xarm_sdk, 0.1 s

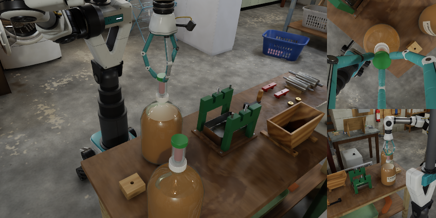R 498 -77 347, 1 0 -100, 12 -99 0, 33, tips 0 -23 198, 21 12 198, -18 11 198. Camera 1046 -574 750, -59 55 -59, 67 75 2
arm.set_servo_cartesian([498.2, -77.3, 346.8, -180.0, -0.4, 6.8])
arm.set_gripper_position(159)
arm.move_thumb(0.0, -22.8, 198.2)
arm.move_index(20.7, 12.2, 198.4)
arm.move_middle(-18.0, 11.3, 198.3)

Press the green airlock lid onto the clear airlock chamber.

arm.set_servo_cartesian([499.0, -77.6, 337.8, -180.0, -0.2, 6.8])
arm.set_gripper_position(88)
arm.move_thumb(1.0, -2.5, 192.1)
arm.move_index(-9.3, -7.8, 185.4)
arm.move_middle(10.7, -4.7, 186.4)
